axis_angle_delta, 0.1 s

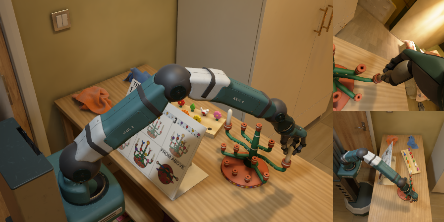R 701 -283 182, 0 -2 -100, 92 -40 1, 8, tips 16 33 124, 21 54 125, 4 58 125. Base. Camera -211 -673 1015, 52 60 -60, 76 -65 1

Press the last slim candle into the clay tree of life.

position: 0.0 0.0 -1.2; rotation: 0.42 0.91 -0.03 0.4; gripper: 0.0; thumb: 0.2 2.0 -0.7; index: -0.1 -1.1 -0.5; middle: 0.0 -0.9 -0.4
